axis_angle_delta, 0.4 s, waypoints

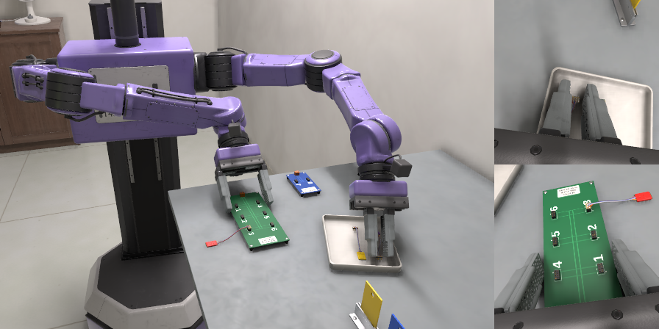R 500 234 21, 77 8 -63, 11 -99 0, 79. L 700 433 24, 65 -15 -74, -23 -97 0, 17. Camera 1236 74 519, -86 18 -48, 20 98 1

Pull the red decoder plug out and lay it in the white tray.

right position: 0.1 0.0 -1.1; rotation: -0.16 0.99 -0.04 1.3; gripper: 6.9
left position: -1.1 -2.5 3.3; rotation: 0.42 0.37 -0.83 13.2
